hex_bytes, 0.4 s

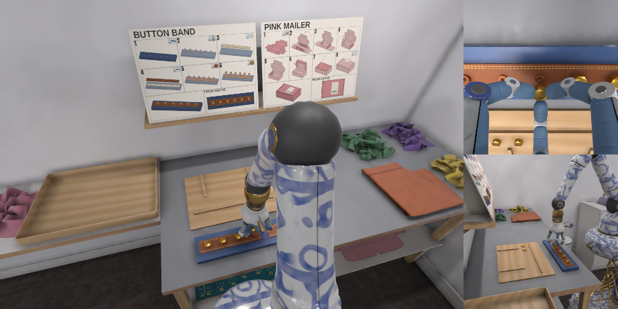R 74 715 411, 0 100 -1, -96 0 27, 15, tips 0 -16 132, 13 8 132, -13 7 132. Base. Head -15 41. Camera 769, 0 66 75, 100 0 0

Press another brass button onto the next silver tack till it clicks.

82B7E5881800800800FEF8008008008008008008027F1804800800800800800
